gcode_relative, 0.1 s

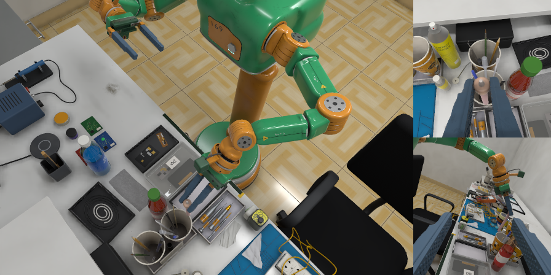R 328 -102 351, 2 100 -7, 95 0 32, 80. L 507 276 256, 67 -1 -74, -1 -100 1, 20. Camera 644 450 1030, -34 -32 -89, -74 67 4

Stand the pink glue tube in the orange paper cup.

T2 G91 G1 X6.6 Y-0.5 Z-15.7 A0.0 B-1.3 C-1.3 S15.1
